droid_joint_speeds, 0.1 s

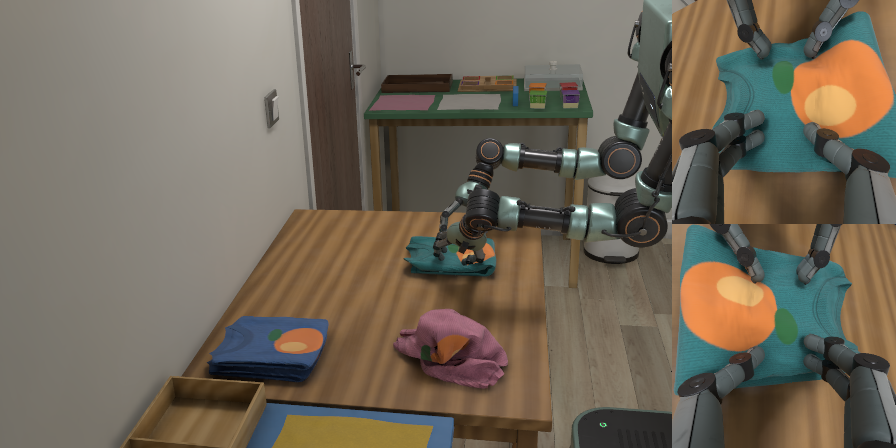R joints 9 -7 88 29 -77 -9, 540 -58 37, 31 58 -76, 93 0 38, 40, tips 0 -29 145, 12 28 146, -12 28 146. L joints 9 -9 88 27 -77 -9, 540 47 37, 31 -57 -76, -93 0 -37, 40, tips 0 29 145, 12 -28 146, -12 -28 146. Torso joints 769. Base. Camera 402 1731 861, 22 -89 -39, -97 -22 -7

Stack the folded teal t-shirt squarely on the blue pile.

[0.01, 0.00, -0.03, 0.00, 0.02, -0.01, 0.68, 0.000, 0.000, 0.000, 0.000, 0.000, 0.000, 0.000, 0.000, 0.000, 0.01, 0.00, -0.01, 0.00, 0.00, 0.00, 0.68, 0.000, 0.000, 0.000, 0.000, 0.000, 0.000, 0.000, 0.000, 0.000, 0.000, 0.000, 0.000, 0.00]
